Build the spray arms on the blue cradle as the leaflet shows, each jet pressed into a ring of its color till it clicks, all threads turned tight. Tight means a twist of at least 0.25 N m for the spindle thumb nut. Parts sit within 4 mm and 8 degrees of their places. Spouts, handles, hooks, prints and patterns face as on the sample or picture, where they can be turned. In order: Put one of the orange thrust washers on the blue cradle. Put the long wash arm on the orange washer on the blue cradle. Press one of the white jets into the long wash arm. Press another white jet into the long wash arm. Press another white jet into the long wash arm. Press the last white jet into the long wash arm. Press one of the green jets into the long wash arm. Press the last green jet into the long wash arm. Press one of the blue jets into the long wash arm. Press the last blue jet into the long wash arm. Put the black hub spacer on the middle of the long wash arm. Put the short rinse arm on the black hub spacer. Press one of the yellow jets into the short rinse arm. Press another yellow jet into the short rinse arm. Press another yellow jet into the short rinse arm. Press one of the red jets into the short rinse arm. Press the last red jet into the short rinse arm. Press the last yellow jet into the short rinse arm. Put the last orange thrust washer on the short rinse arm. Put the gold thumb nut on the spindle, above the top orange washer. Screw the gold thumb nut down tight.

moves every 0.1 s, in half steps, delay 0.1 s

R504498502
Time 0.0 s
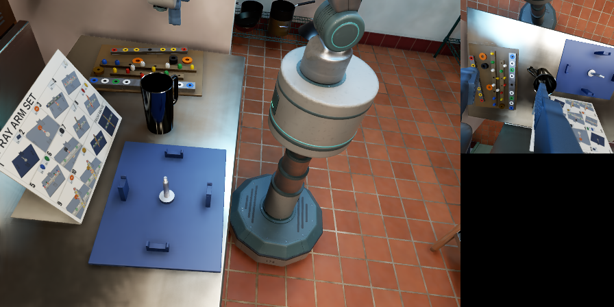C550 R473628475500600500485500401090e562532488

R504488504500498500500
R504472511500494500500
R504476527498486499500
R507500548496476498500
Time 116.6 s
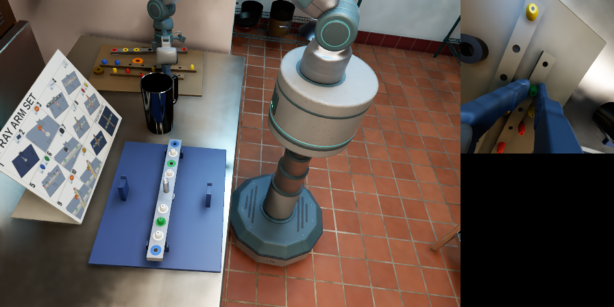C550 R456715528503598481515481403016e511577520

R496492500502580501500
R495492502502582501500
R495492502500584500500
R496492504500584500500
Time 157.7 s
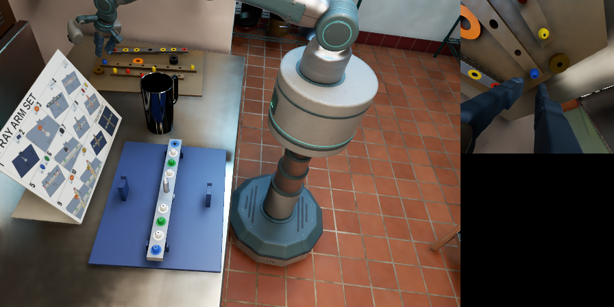C550 R390707543468594512426483435025e498611515

hold
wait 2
R502514496
R501530494
R503536495
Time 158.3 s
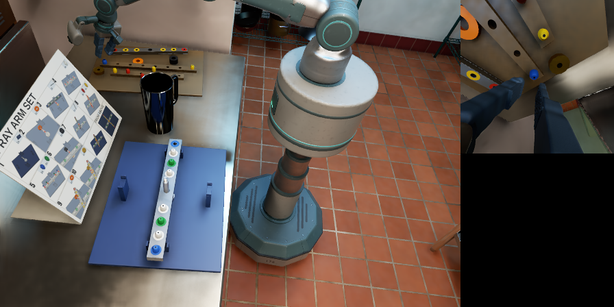C550 R390709543468594512426483435025e497612515

R504524500
R506512501
hold
hold
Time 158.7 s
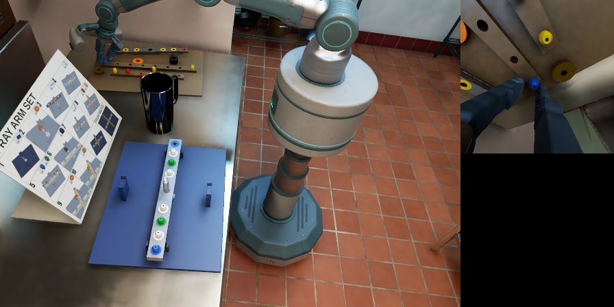C550 R390714543468594512426483435025e497616515

R503496499499500502487
hold
hold
R504496497
hold
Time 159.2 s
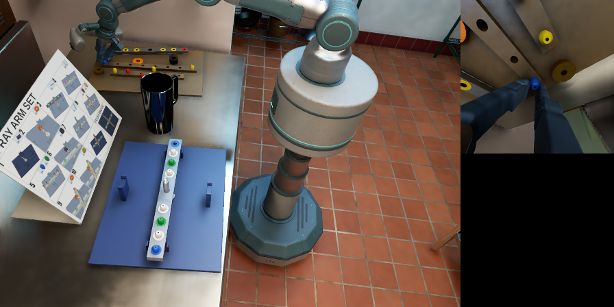C550 R390714543467594512426482435016e497616515

R504496497500500500496
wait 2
R504478500
R505454498
R507422490500506500500
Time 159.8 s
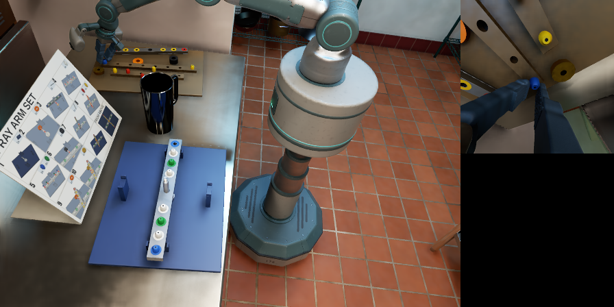C550 R390714543467594512426482435016e497615515

R513408479500512500500
R522404460500518500500
R532414440501520498500
R540430421501520498500
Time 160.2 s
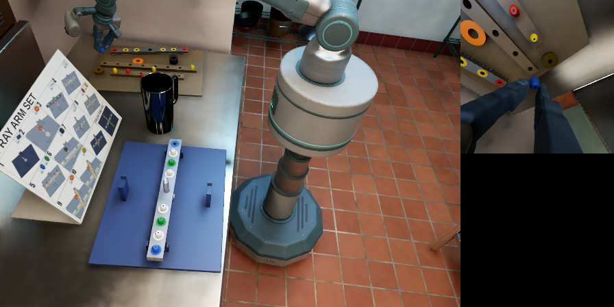C550 R392696539467593514421482441016e500598511

R543448410500520500500
R547464403500518500500
R546470400500518500500
R546474400498518499500
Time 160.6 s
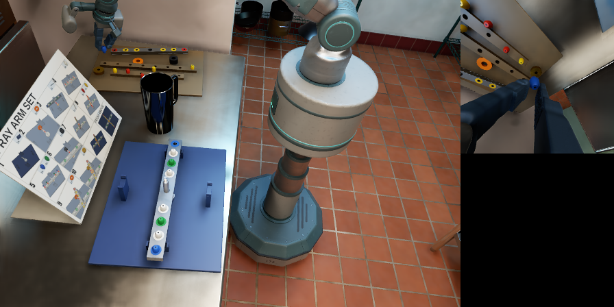C550 R400684521469593519414481453016e505581500

R546472400498516499500
R545468402498514499500
R543464401500516500500
R541462402500518500500
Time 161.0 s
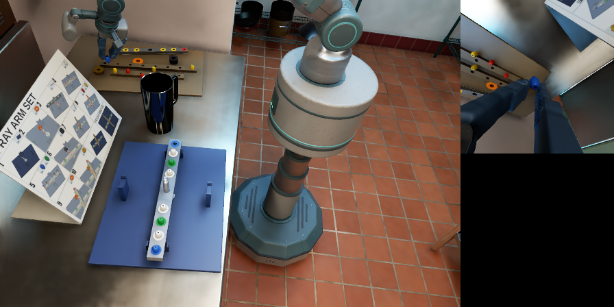C550 R409679500472593522409481464016e511571489

R540460404501522498500
R541456406498524499500
R544456408498524499500
R555458413500522500500
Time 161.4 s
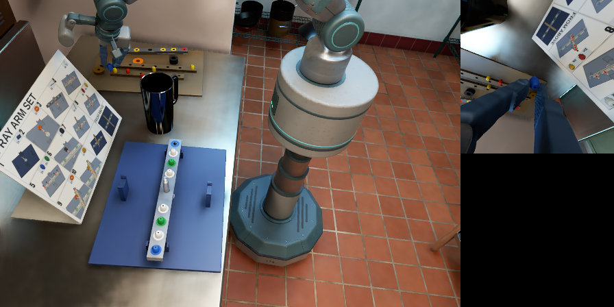C550 R417671479475593526404481478016e517565477

R565466416500520500500
R575472422500514500500
R583480428498508499500
R591486436498504499500
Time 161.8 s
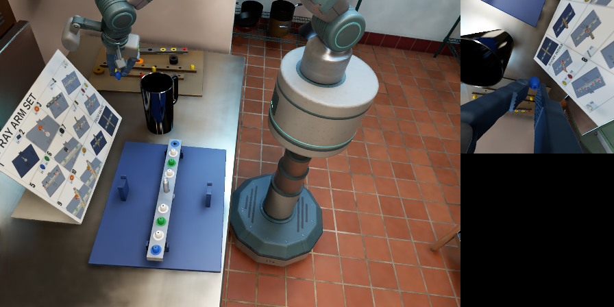C550 R430664460479593530402480492016e525559468

R596490443498504499500
R599500447500506500500
R599514451500506500500
R592536455501506498500
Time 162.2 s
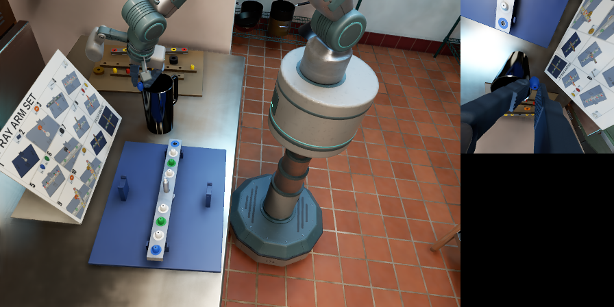C550 R450662447479593530402480495016e536551463

R582558461499506497500
R564580470498506499500
R549592478498506499500
R534598486498504499500
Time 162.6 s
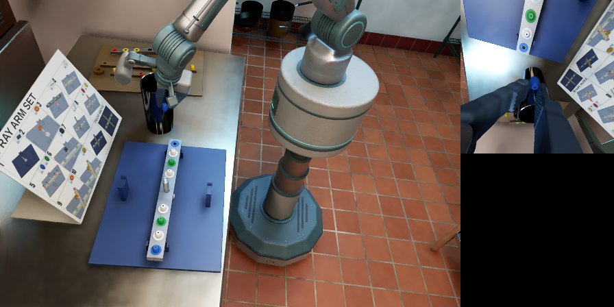C550 R467674439481593531402480500016e540551457

R521596493499504502500
R513582497
R507566499
R504546500498500499500
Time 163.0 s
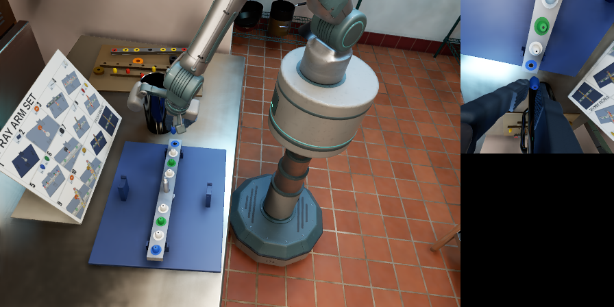C550 R471694436481593532402479503016e533560449

R504530502
R504512502
R503502504
hold
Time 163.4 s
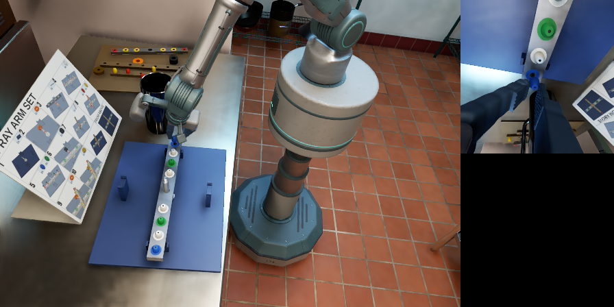C550 R472702436482593531402480503016e530565447

hold
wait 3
R501498503
hold
hold
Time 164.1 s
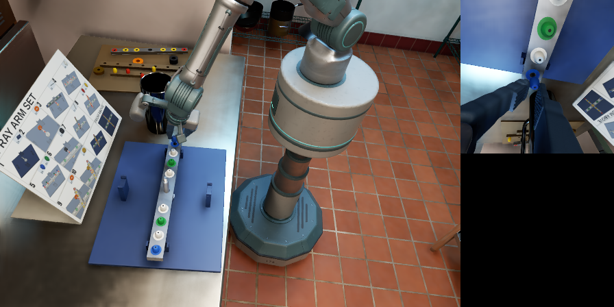C550 R471702436482593531402480503016e530565447

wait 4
R504500502
R506502501501500503500
R506506501
R504506502499500502490
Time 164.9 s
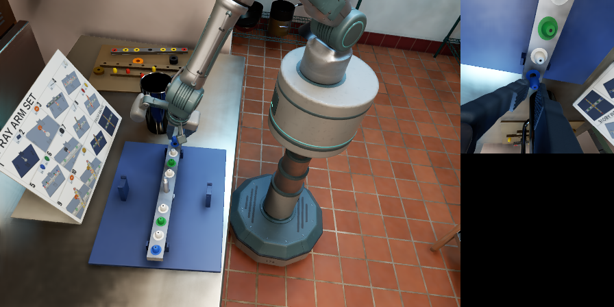C550 R472703436481593532402479503016e530565447

R503508504
R503506504
hold
R502498501
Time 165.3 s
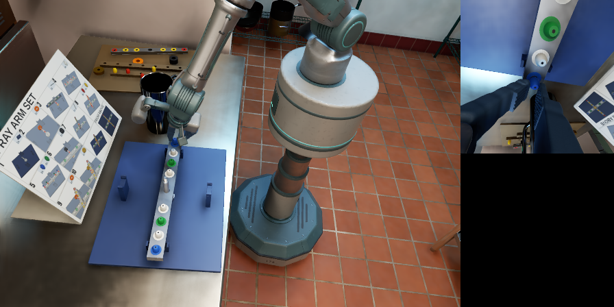C550 R472705436481593531402479503015e529566446

R502498501
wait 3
R504502502
R504508502
R501514503
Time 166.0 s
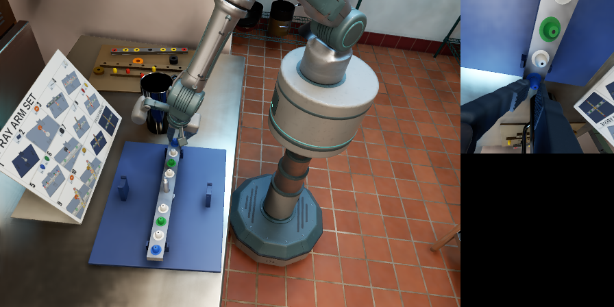C550 R472705436481593531402479503015e529566446

R501516503
R500520504
R500524504
R499526506
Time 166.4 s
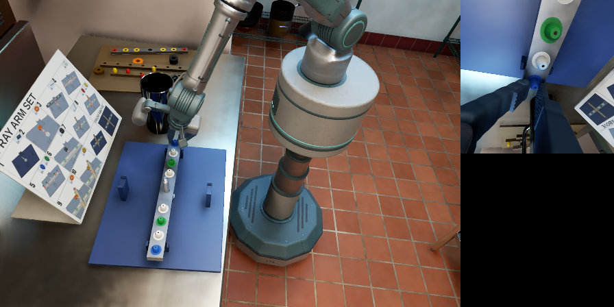C550 R472707436480593531402478503015e528568446

R500524504
R500512504
R503500504
R503496504
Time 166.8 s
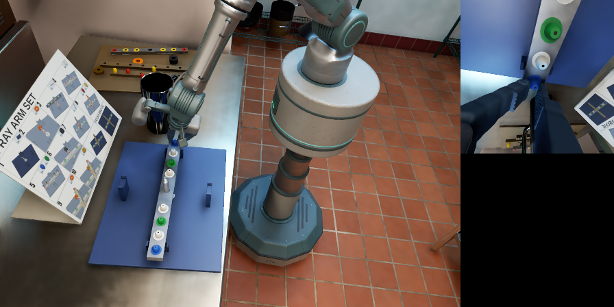C550 R472707436480593531402478503015e528568446

R503492504
hold
hold
R504494502
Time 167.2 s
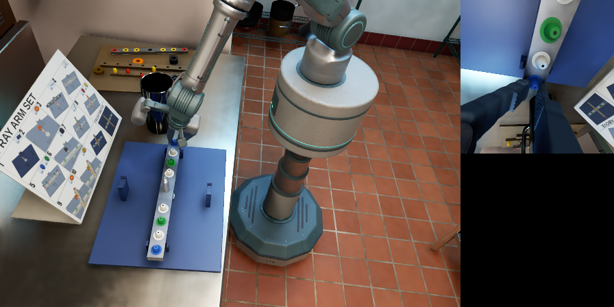C550 R472706436481593531402479503015e529567446

hold
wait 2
R504498502
R504500502500500500510
hold
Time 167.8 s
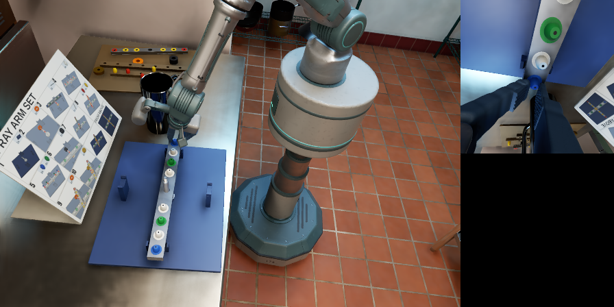C550 R472706436480593531402478503015e529567446

hold
R502496501
R502494501
R504478502
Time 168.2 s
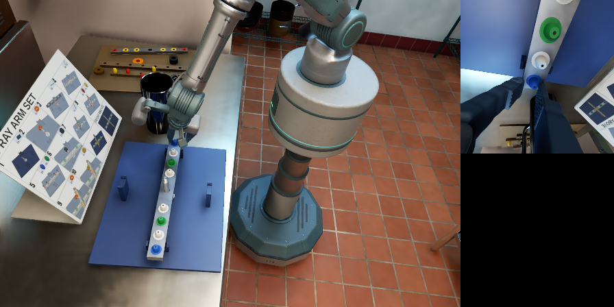C550 R472706436481593531402479503025e529567446

R504456502
R503426504498496499500
R501406507496492498500
R500394513496490496500
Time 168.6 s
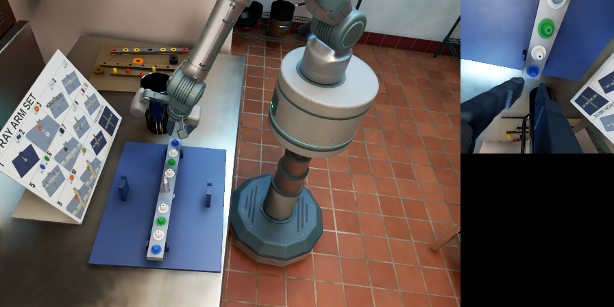C550 R472695436480593530402479501025e532561449

R501390521496488496500
R498392535496484496500
R497400550496484496500
R495418572494484495500
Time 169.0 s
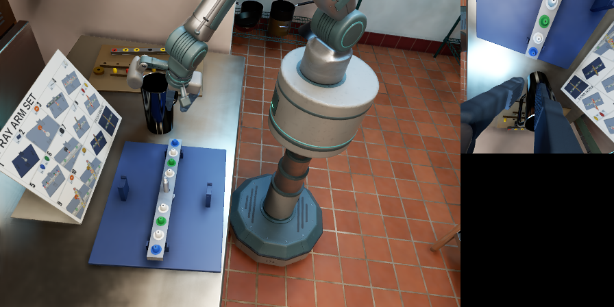C550 R471673442480595525402482492025e542548460

R492438588494484495500
R493462602496484496500
R493480608497486496500
R493492611497488496500
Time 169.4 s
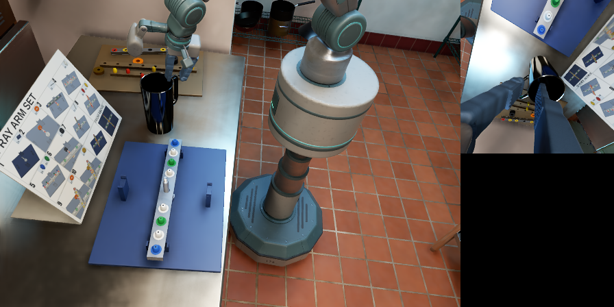C550 R470662458481596519403484482025e550539473

R493498611497490496500
R494502596497480496500
R496504579497468496500
R500506567498462495500
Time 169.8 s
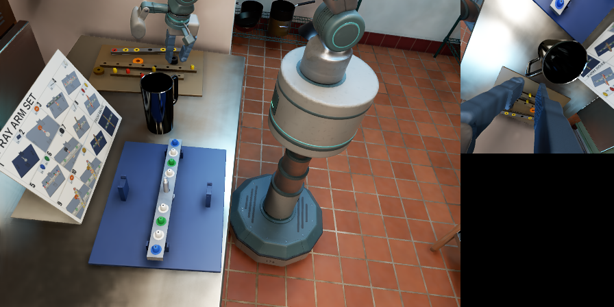C550 R467662482482597513406487469025e550537484

R500508563498462495500
R499510560498462495500
R499512560498460495500
R499512560498460495500
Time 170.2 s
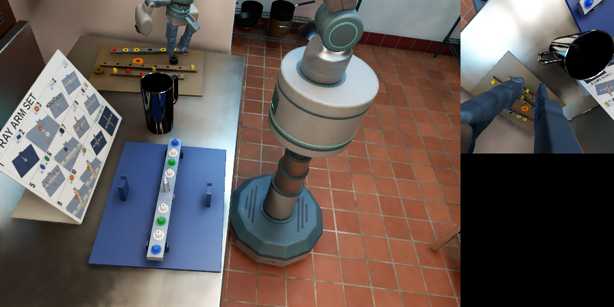C550 R467665495483598506418489444025e549537491

R500512563500462496500
R499514569500464496500
R497514577500468496519
R493514593500470496500
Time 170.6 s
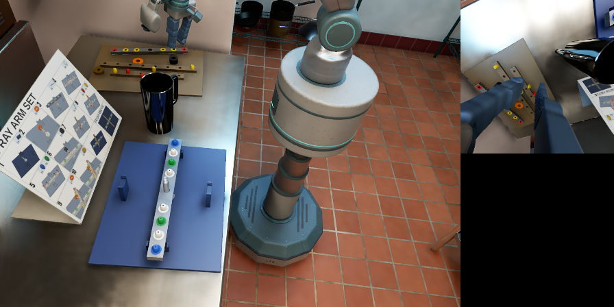C550 R466668509486599501435492424025e546539498

R493516604501470494500
R490518609501468494500
R488522608501468494500
R490534600503466495500
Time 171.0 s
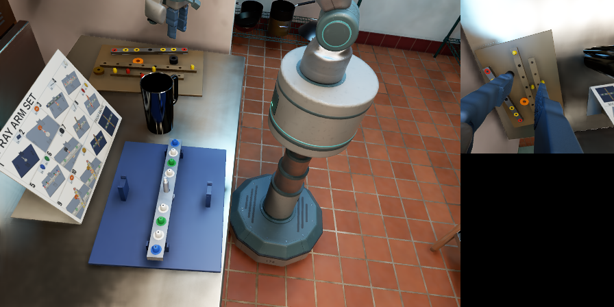C550 R463672531490599498454494412044e539544509

R493552586504462493500
R495572567504460493500
R496586552505462494500
R499594533504464496500
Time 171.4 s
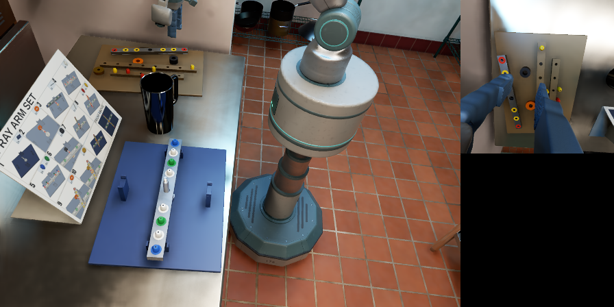C550 R461685549496600497479496402044e530555520

R500596518504466496500
R503584508504476497500
R501568503503486499500
R503546499503494499500
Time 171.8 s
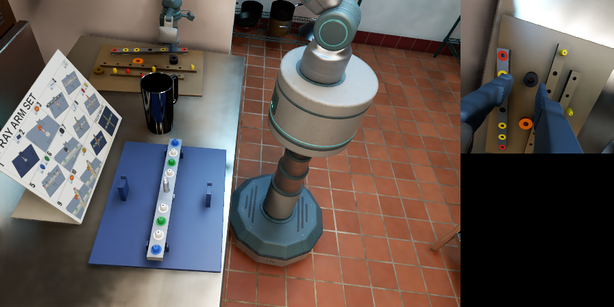C550 R461704553500600499500499400044e521568526

R502530496
R501512498
hold
hold
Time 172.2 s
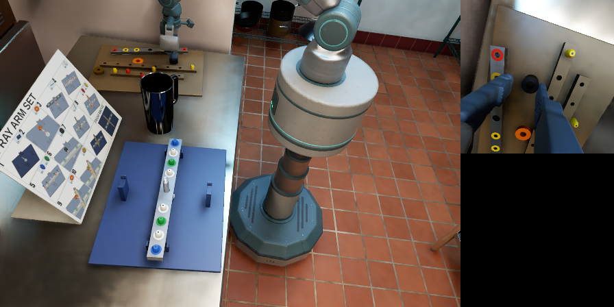C550 R461710553500600500502500400044e517573527

R502498496
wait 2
R502496496
R501496494
hold
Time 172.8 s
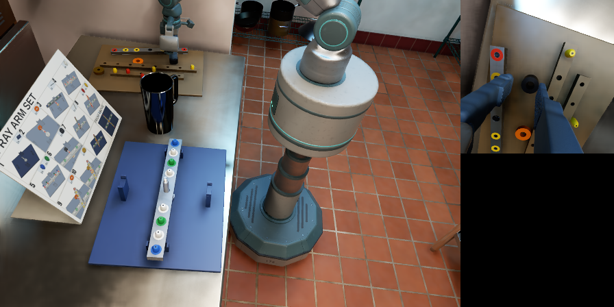C550 R461710553500600500502500400044e517573527

R502498496
hold
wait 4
R501508494
R502520492501498503500
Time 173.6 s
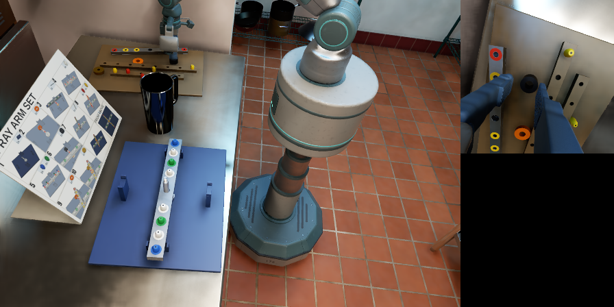C550 R461710552500600500502500400044e517573527

R501528494
R501526498
R503522499500500500500
R502514501
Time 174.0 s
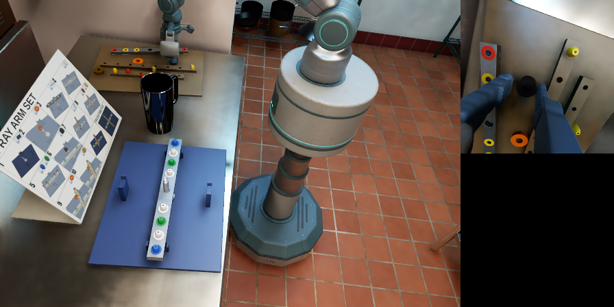C550 R461716552499600500503500400044e515576528

R500506500
hold
hold
R504496497500500500486
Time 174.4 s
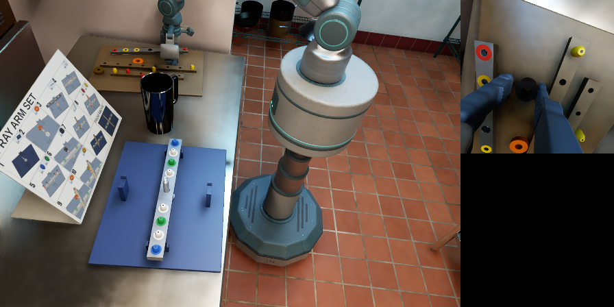C550 R461718552499600500503500400044e514578528

hold
R503498499
hold
hold
hold
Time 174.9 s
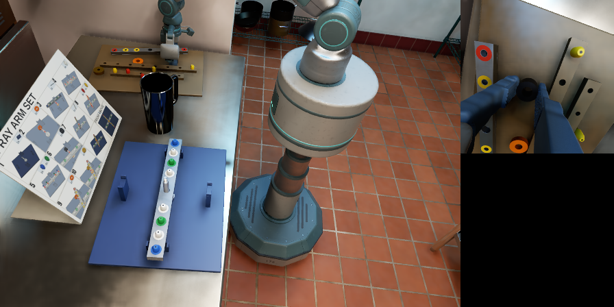C550 R461718552499600500503500400034e514578528

R501498498500500500494
hold
hold
hold
R503478499
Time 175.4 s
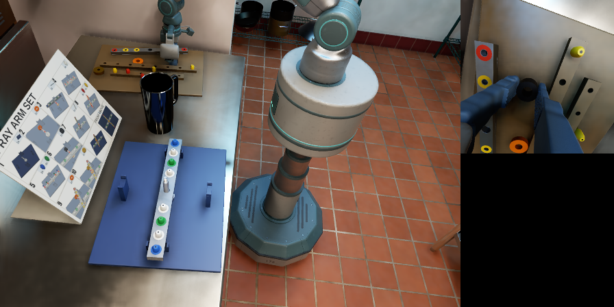C550 R461718552500600499503499400034e514578528

R502454496
R502424496500498500500
R502406492500496500500
R503392486500494500500
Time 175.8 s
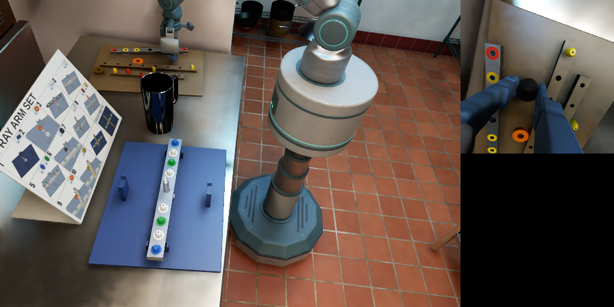C550 R461710552499600500503500400034e517572527

R505390478501492498500
R504392466501492498500
R504398453500492500500
R506408436498492499500
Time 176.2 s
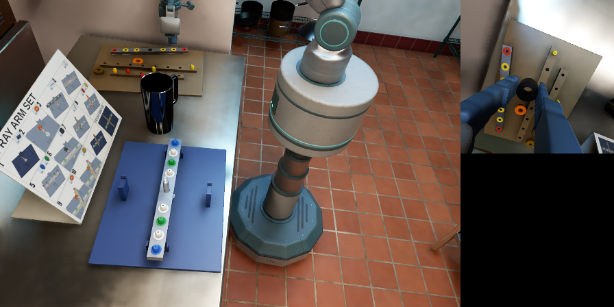C550 R461690549499600500508500400034e527558520

R508420421498490499500
R508440408498490499500
R508456399500492500500
R509472393500494500500
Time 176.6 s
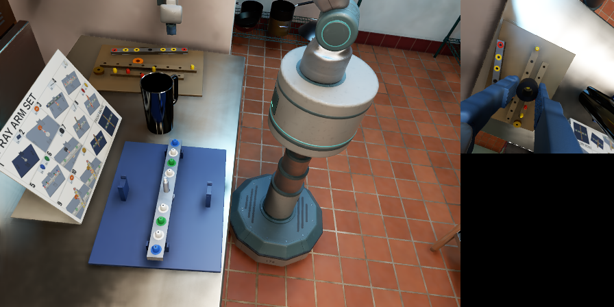C550 R462672535499600500514500401034e535548510

R509480388498494499500
R509486388498492499500
R509488388498492499500
R508486390
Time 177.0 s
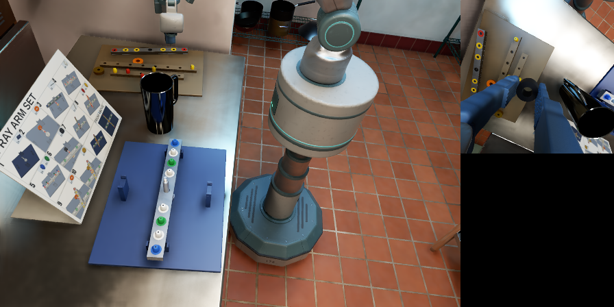C550 R464667509500600500520500402034e539543499

R508486390498496499500
R507486389497494501500
R505486388497494501500
R504486390498494499500
